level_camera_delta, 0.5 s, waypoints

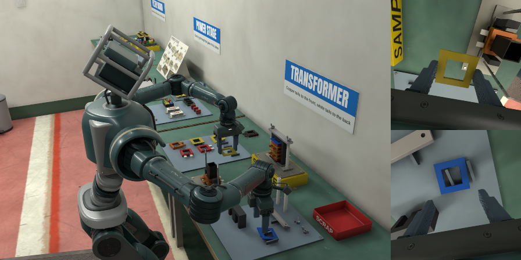R 194 900 1129, 0 100 0, 19 0 -98, 76. L 109 828 1532, 0 100 0, -94 0 -34, 61. Base. Camera 1776, -2 43 90, 100 4 0

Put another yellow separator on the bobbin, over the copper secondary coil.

R500500500 L437501427500500500490 B500500500
